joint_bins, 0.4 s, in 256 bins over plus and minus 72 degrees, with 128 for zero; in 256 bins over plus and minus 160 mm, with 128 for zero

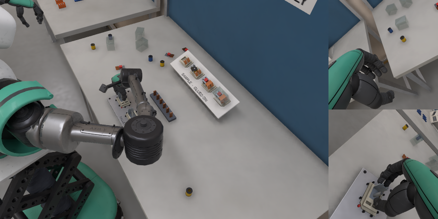R joints 103 64 -110 122 97 -40 -23, 414 -116 47, 3 0 -100, 30 95 1, 29, tips 15 25 124, 24 69 125, 6 69 125, -10 40 65, -22 40 57. L joints 73 116 -60 126 105 -53 -4, 377 412 185, 1 0 -100, -97 26 -1, 39, tips 15 -20 124, 21 -74 125, 4 -74 125, -12 -75 122, -28 -77 109. Torso joints 256. Base. Camera -35 -720 846, 49 40 -77, 65 -76 2

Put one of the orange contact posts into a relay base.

129 129 129 129 129 126 128 78 128 128 128 128 129 128 128 128 128 128 128 128 128 128 129 128 128 128 128 128 128 128 105 128 128 128 128 128 128 128 128 128 128 128 128 128 128 128 128 128 128 128
